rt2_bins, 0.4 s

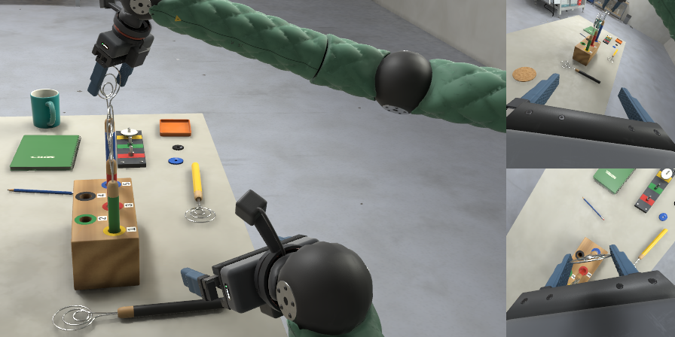R 1089 164 325, 45 6 -89, 12 -99 0, 68. L 517 458 304, 83 -40 -40, -38 -92 13, 110. Camera 82 1008 750, 55 -72 -42, -78 -62 5

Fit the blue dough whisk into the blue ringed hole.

0 129 128 97 128 128 128 120 128 128 128 128 128 128 0
